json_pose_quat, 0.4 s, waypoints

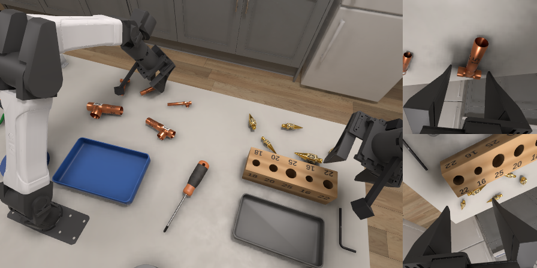R 352 -329 128, 35 18 -92, 13 96 24, 75. L 552 234 14, 37 -28 -89, 59 81 0, 62. Camera 58 -100 579, 52 17 -84, 33 -95 0
{"right": {"position": [0.352, -0.329, 0.128], "rotation": [0.171, 0.083, 0.976, 0.108], "gripper": 0.075}, "left": {"position": [0.552, 0.234, 0.014], "rotation": [0.226, 0.301, 0.923, -0.076], "gripper": 0.062}}

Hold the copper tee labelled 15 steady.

{"left": {"position": [0.553, 0.234, 0.014], "rotation": [0.226, 0.302, 0.923, -0.076], "gripper": 0.027}}
